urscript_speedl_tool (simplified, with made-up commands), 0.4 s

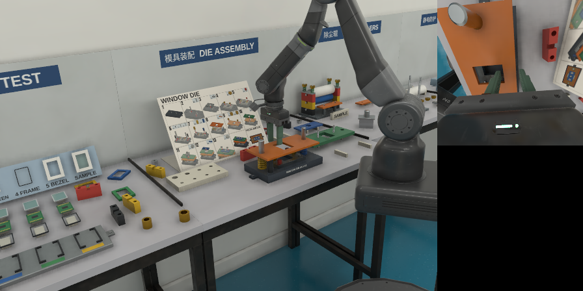R 176 504 1353, 0 100 0, -53 1 85, 40. Base. Camera 600, -2 35 94, 100 7 0

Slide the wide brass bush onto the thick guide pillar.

speedl(in_tool([0.097, -0.033, -0.186, 0.00, 0.00, 0.33]), a=5)
rq_move(156)
set_base([0.000, 0.000, 0.000])
